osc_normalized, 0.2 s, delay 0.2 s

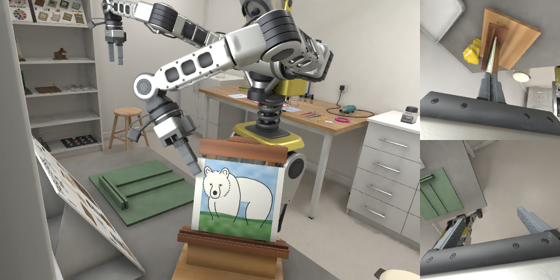R 422 -476 389, 0 0 -100, 0 -100 0, 110. L 472 284 236, -28 55 -79, -65 -71 -27, 3. Base. Camera 774 778 525, -53 -77 -35, -84 54 5

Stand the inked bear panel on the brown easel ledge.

[0.000, 0.000, 0.000, 0.000, 0.000, 0.000, -1.00, 0.001, 0.000, -0.002, 0.000, 0.000, 0.000, 1.00, 0.000, 0.000, 0.000]
